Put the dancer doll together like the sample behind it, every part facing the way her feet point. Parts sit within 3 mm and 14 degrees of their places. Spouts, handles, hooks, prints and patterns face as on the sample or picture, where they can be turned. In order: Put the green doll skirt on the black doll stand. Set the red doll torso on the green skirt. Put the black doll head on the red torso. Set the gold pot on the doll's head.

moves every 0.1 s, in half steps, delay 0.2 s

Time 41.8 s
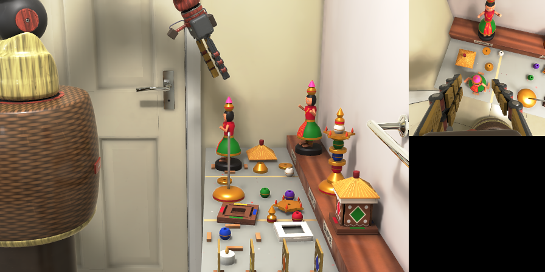C516 R514575667542590512527500404057e421440618

hold
hold
hold
hold
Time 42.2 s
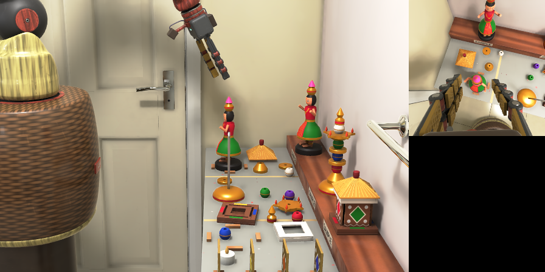C516 R514575667542590512527500404057e421440618

done
